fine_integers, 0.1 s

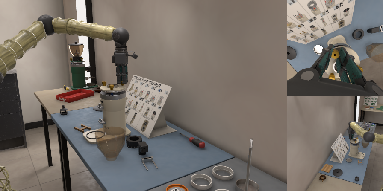R 588 -595 302, 0 0 -100, -95 -33 0, 21. Base. Camera -569 -1347 594, 85 46 -27, 47 -88 -1
58751,-59495,30184,-25570,18243,-45,2080,0,0,0

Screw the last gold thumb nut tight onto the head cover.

58715,-59416,30148,-26988,16060,-38,3098,16,3,-1
